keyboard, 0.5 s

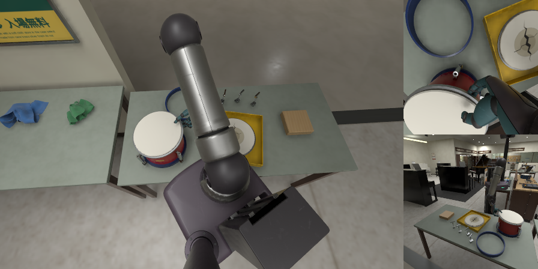R -117 814 474, -81 49 -32, 46 87 19, 39, tips 15 20 125, 23 73 126, 6 74 125, -10 41 66, -22 39 59. Base. Head -33 63. Camera 1019, 0 90 45, 100 0 0

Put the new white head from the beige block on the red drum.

> d4 f32 w2 index 1 1 -1
